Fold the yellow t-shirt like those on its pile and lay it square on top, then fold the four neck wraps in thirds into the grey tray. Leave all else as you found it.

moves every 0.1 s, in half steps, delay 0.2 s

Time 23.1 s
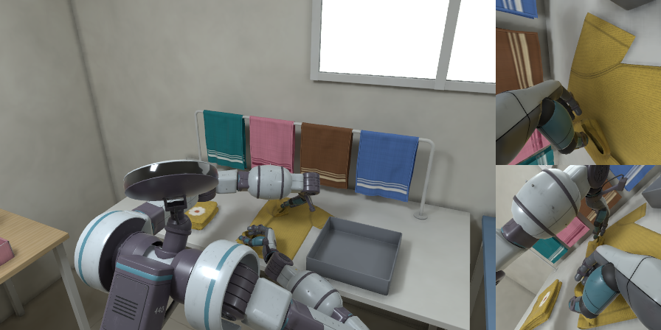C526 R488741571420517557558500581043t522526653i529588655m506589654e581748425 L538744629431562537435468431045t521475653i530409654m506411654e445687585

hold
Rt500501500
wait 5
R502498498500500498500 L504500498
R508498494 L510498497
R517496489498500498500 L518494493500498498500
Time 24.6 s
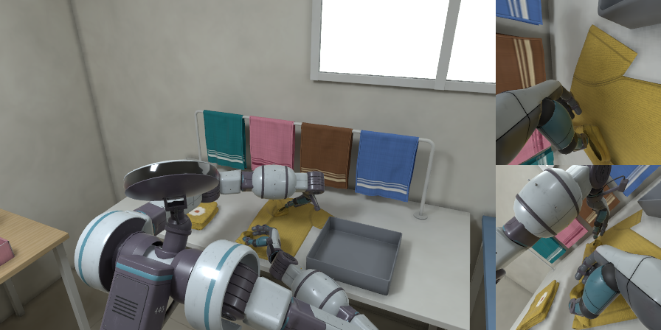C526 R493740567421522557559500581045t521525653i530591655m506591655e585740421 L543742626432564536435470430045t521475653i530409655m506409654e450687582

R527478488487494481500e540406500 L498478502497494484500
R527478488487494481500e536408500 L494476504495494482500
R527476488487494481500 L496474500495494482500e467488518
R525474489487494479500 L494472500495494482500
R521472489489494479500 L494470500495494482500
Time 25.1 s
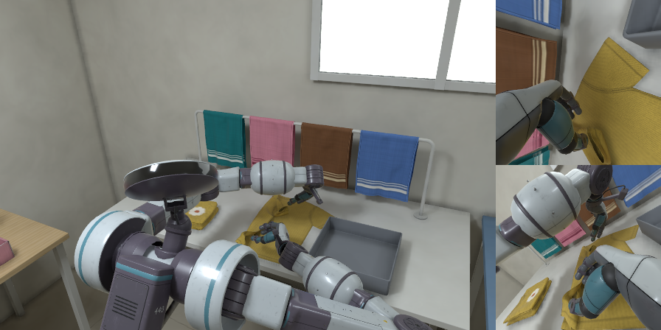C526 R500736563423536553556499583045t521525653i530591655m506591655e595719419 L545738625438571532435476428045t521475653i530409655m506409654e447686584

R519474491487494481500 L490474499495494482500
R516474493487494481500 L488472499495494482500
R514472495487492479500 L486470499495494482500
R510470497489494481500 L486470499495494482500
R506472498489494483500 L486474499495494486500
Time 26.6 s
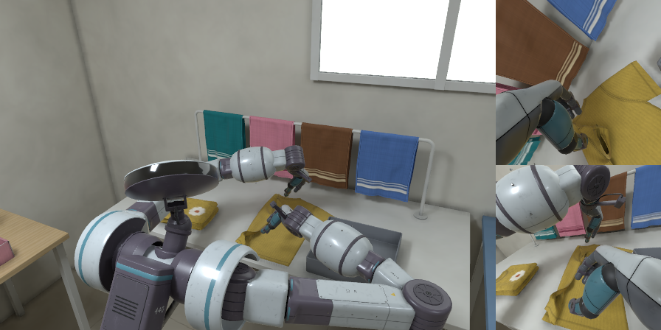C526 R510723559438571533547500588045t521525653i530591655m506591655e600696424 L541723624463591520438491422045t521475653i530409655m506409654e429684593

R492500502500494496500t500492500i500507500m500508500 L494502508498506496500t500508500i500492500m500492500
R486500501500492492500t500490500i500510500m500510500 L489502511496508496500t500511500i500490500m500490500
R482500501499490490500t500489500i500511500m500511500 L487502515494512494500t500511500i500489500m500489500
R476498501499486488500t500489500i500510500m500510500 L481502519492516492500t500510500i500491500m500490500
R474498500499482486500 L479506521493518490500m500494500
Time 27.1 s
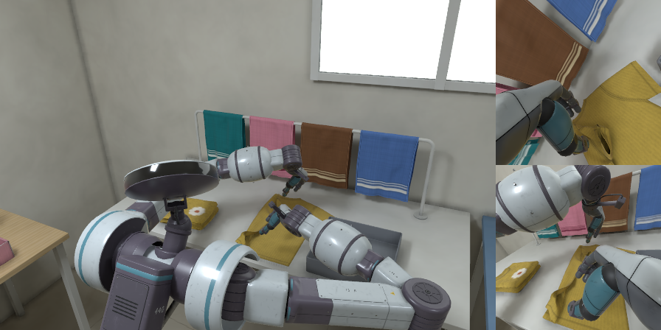C526 R508723559439573531544498590059t521518653i530598655m506598655e600696426 L540723626465592520435491425061t521482653i530401655m506401655e426684594

R470500502499480482500 L476506525491520487500e441514517
R468500504499478480500 L474506527489524487500
R464500506501476478500 L472506526489526485500
R464500506499474476500e499486556 L474508525487526485500
R466502506499474476500e494482560 L477512523487524485500
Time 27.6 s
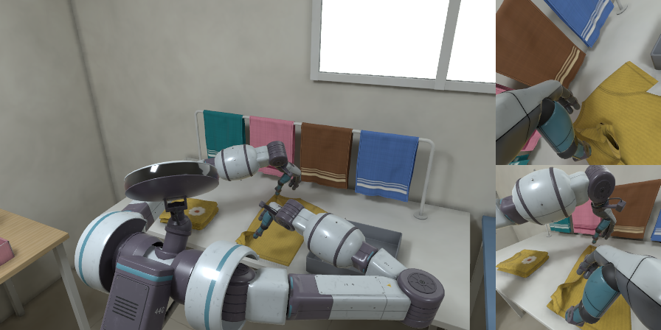C526 R502723558445580522530494595079t521508653i530607655m506608655e601696436 L535724631476595518423493436079t521492653i530393655m506392654e412689598

R467502508499474478500 L479510521489524485500
R467504508499474478500 L479514519489526485500
R469502508499474478500 L481512517487526485500
R469502510499474478500 L481512515487524485500
R471504508499474476500 L483512513489524485500
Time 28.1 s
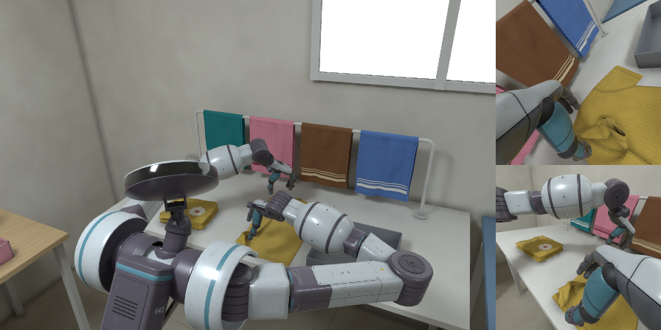C526 R492724560461592510501490599080t521508653i530608655m506608655e599693452 L529727637494599511408499460079t521492653i530392655m506392654e399696599

R471506508499476476500 L485514513489526485500
R473506510499476478500 L489514509487526485500
R475506511499474478500e483476557 L494514508487526485500
R475506511499474476500 L494516506489524485500
R475504511499474476500 L496514504491524485500
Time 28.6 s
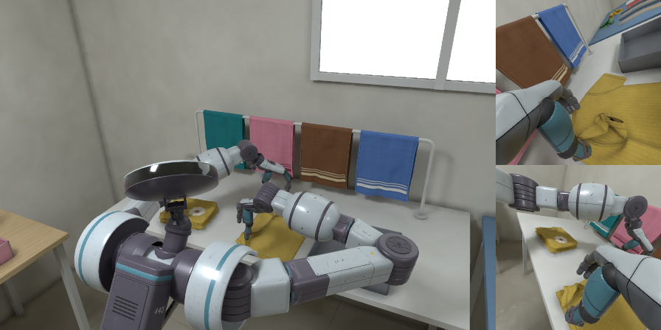C526 R485726562480598503476493597080t521508653i530608655m506608655e596690468 L525730640508600500402508482079t521492653i530392655m506392654e392705598

R475506511499474478500 L496516502495526484500
R477506513497474482500 L496516500497526484500e502526492
R481508515493472486500 L496520496499524484500e500526492
R483510517489470485500 L496518494499524482500
R483512521489470487500 L496522494499526482500
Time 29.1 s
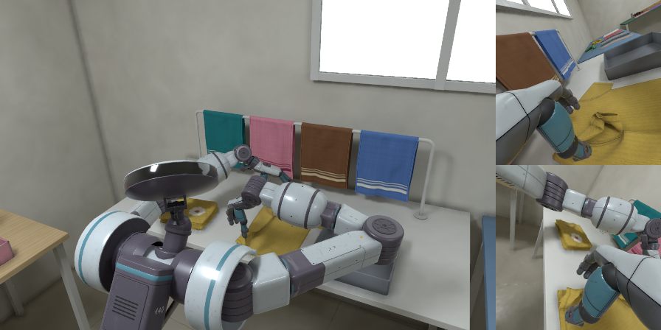C526 R480728565501600499452501588080t521508653i530608655m506608655e591684483 L525734640521597490403522505079t521492653i530392655m506392654e393713596

R484512525489470487500 L498520494499524484500
R491516523489472487500 L500518492499520486500
R493518520489472487500 L501514490499518490500
R497520516489472487500e476492539 L500512492500514492500
R501524512489476489500e478494533 L500510494500510492500
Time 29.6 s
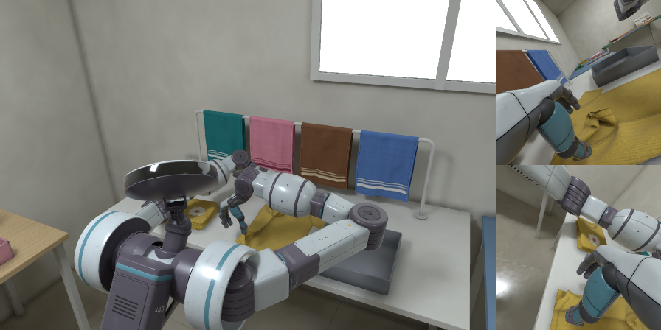C526 R476731570515599491430517570080t521508653i530608655m506608655e583682496 L525739638534593484411537526079t521492653i530392655m506392654e395721593

R503530510488480491500e480504527 L500510494500508494500
R502534508490482493500e483510523
R504534506492484494500 L502500498500502500500
R504530502494488494500
R504520504494492496500
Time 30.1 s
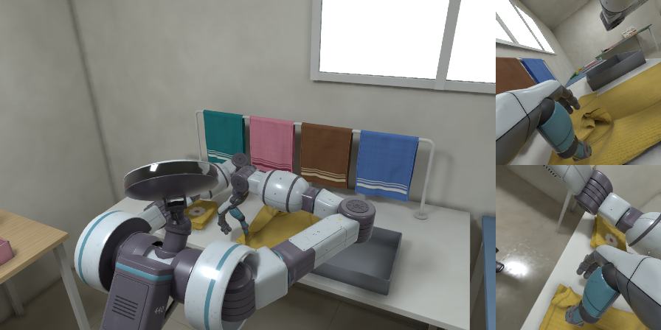C526 R477738573526595486419530551080t521508653i530608655m506608655e577682505 L525741636538590481416542534079t521492653i530392655m506392654e398724592

R502512502
hold
hold
hold
R502500498 L502500500
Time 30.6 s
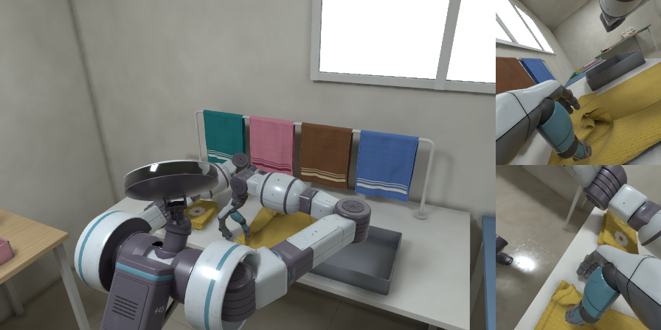C526 R477743574530594484417534544080t521508653i530608655m506608655e576684507 L525741636538591481416542534079t521492653i530392655m506392654e398724592

R504500496 L506502498
R508500492 L510504495
R513500491 L514506493
R517500487 L516506493
R519502485 L521504491
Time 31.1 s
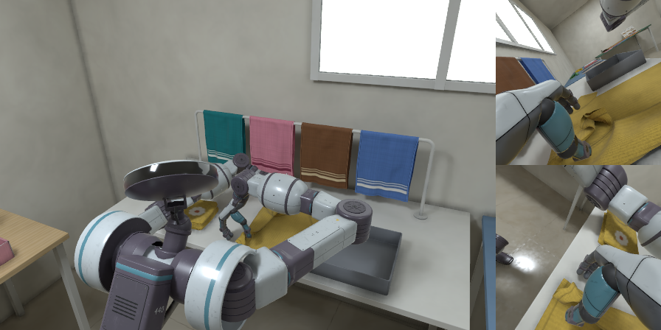C526 R479743572530594484417534544080t521508653i530608655m506608655e576684506 L527742635538591481416542534079t521492653i530392655m506392654e399724592

R519502487 L523504489
R521500487 L523504489
R521498485 L523502491500500502500
R521500485 L523502489502500502500e514490503
R521498487 L523500487502500502500
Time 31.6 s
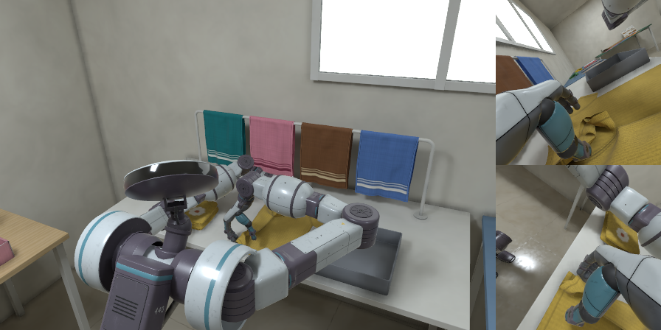C526 R484743569530594484417534544080t521508653i530608655m506608655e580685501 L532743633537591480416542534079t521492653i530392655m506392654e403725591

R521498489e513492481 L523502489502500504500
R521496489 L525500489502500504500
R521494487 L523502489502500504500
R521492487 L523500489502500504500
R521494487 L523500489502500504500
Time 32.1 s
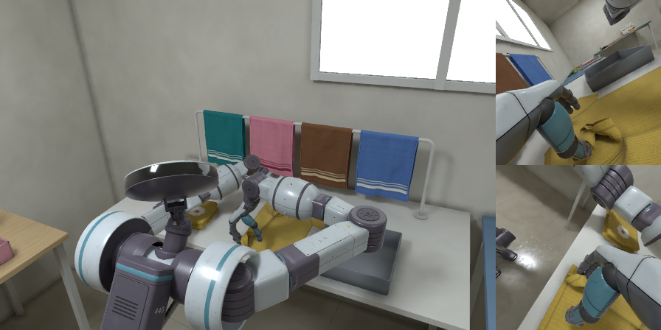C526 R489743566530594484417534544080t521508653i530608655m506608655e584684495 L538743630535592482415539535079t521492653i530392655m506392654e407723592

R521498489 L525500489504500504500
R523500489500500502500 L525502491504500504500
R523500489502500502500 L523500491502500504500
R521500489502500502500 L523500489502500504500
R519500491502500502500 L521500491504500504500
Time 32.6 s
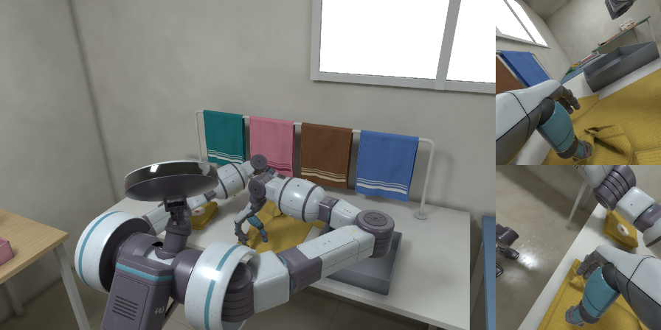C526 R495742562529594484417533544080t521508653i530608655m506608655e588684489 L544744627530594484413534536079t521492653i530392655m506392654e413720591

R516500493 L516500495
R512500495500500502500 L512500497
R508500496 L508500496500500502500
R504500498 L504500498
hold
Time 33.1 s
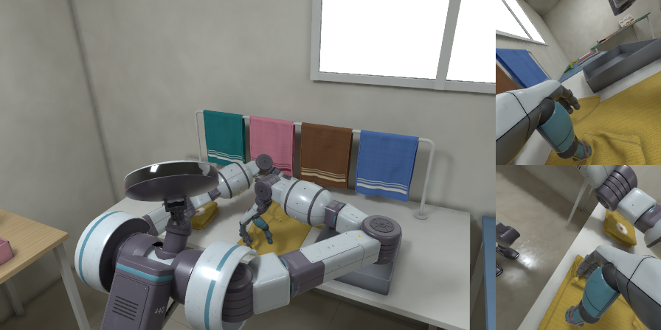C526 R500742560527595485416531545080t521508653i530608655m506608655e590685483 L549744626528595485412532537079t521492653i530392655m506392654e418719591

hold
L500500500
hold
R502504500e502496496 L502502500500498500500
R502508498502500502500e505498490 L502504502500496500500
R504510494502500504500 L504506502500494500500
R506512492502500504500 L508508502498492502500
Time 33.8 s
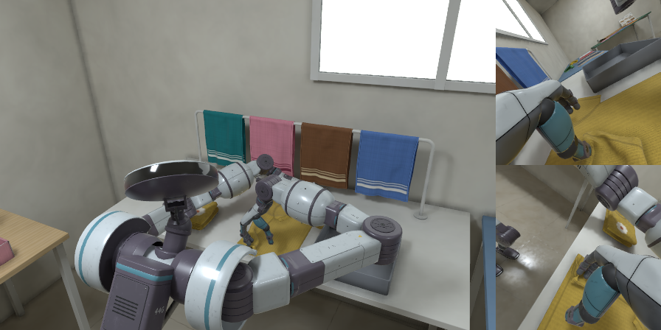C526 R500742560527595486416531545080t521508653i530608655m506608655e591685482 L550744626527595485412531536079t521492653i530392655m506392654e418718590

R509512490504500504500 L512508503498490502500
R511512487504500504500 L514508505498490502500e502496500
R513510481502502504500 L516506507498490502500e506492500
R515506479502502504500 L519502509498488502500
R515506479504502504500 L525502510498488502500
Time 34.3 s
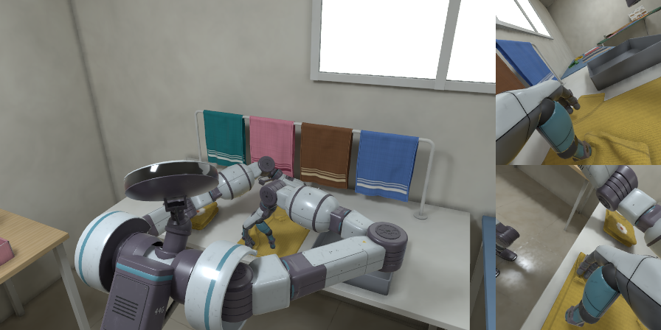C526 R502745557523596488415526545080t521508653i530608655m506608655e593687477 L552746627527595486409530528079t521492653i530392655m506392654e419719590

R515506479504502504500 L527502512498490504500
R513504481502502504500 L529502510498490504500
R513502481502504504500 L527502512500488504500
R509498485504506504500 L523502511500488502500
R509496487504506504500 L519498511500490502500
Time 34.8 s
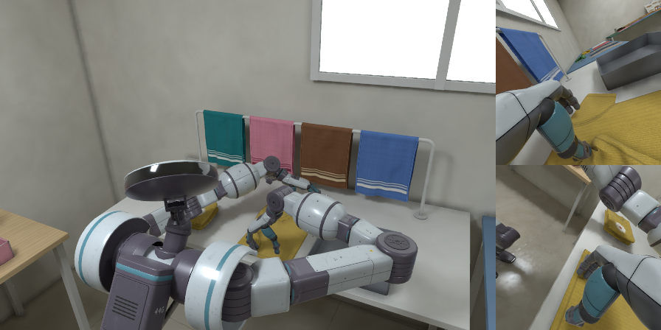C526 R506747552519598490415522548080t521508653i530608655m506608655e596689467 L559747629525596486405527518080t521492653i530392655m506392654e425716589

R507492486504508504500 L517494511500490504500
R507488486504510504500 L515488509500492504500
R507484488504510504500 L514484507500492502500
R507482490502508502500 L510480509502492502500
R502480492502508502500 L508476506502494504500
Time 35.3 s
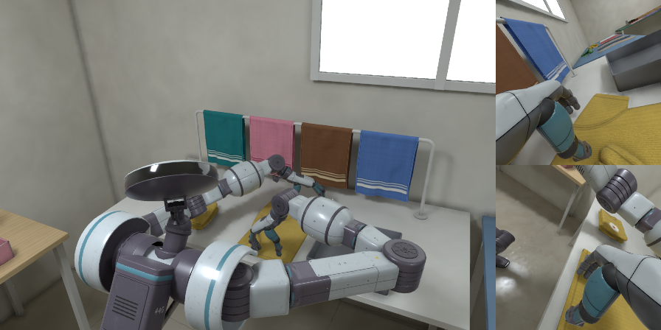C526 R507745549515598492418517554080t521508653i530608655m506608655e599689458 L564745632524596487404525510080t521492653i530392655m506392654e430712588

R500482494502506502500 L506476504500496502500
R502486496502506502500 L504482504500496502500
R502490498502504502500 L504488504
R500494500 L502492502
hold
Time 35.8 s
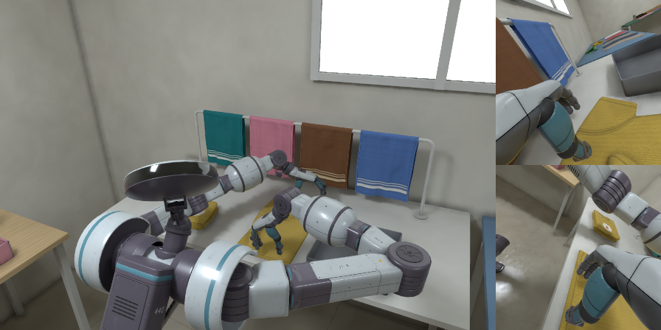C526 R508740547513599493422514561080t521508653i530608655m506608655e600688453 L566740634522597489403522504080t521492653i530392655m506392654e432708588

L500500500
hold
Rt500503500m500498500 Lt500496500i500501500m500502500
R504500500t500507500i500496500m500495500 L504500494t500493500i500505500m500505500
R506500498t500510500i500493500m500491500 L507500490502502502500t500490500i500508500m500508500
R510500499502500502500t500511500i500490500m500490500e503494484 L511500485504506504500t500489500i500510500m500510500
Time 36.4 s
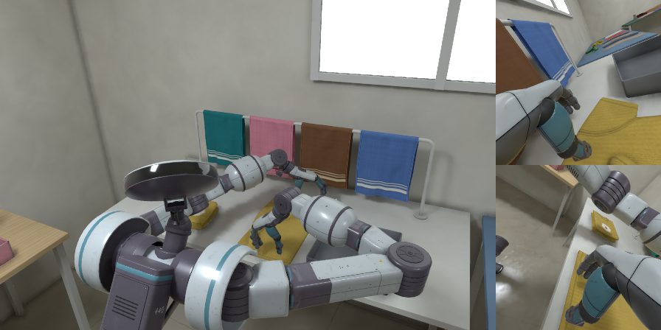C526 R508740547512599494422514561078t521509653i530607655m506607655e600688453 L566739634522597489403522504077t521490653i530393655m506393655e433707588

R514502497502500504500t500511500i500490500m500489500 L515500481504508504500t500489500i500511500m500511500
R520502497502500504500t500510500i500489500m500489500 L518502475504508504500t500490500i500511500m500511500
R520504497502500504500t500509500i500489500m500494500 L520504473504510506500t500502500i500501500m500501500
R520506499502500504500t500502500i500494500m500494500 L520504471506512508500t500495499i500504499m500502499e529480492
R520508497502500504500t500502500i500496500 L520504471506512508500t500501500i500502500m500502500
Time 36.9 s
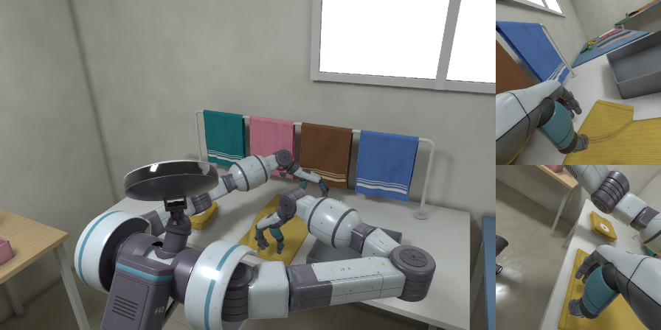C526 R512740546510599495421511561046t521525653i530592655m506591655e600687449 L569739629518598491402519511046t522475653i530409655m506409655e436706587

R520508497502500504500i500497499m500498499 L520504473506512506500t500497500i500505500m500505500
R518506499504500504500t501507499i500494499m500498499 L520506471506512506500t500497500m500504500
R518508499t500502500i500500499m500499500 L518506473506512506500t501490499i500505499
R518510499502500504500t500503500i500499500m500498500 L516506475506512506500t500501500i500501500m500501500
R516510499502500504500t500498500i500503500m499500500 L514508475506510508500t500502500
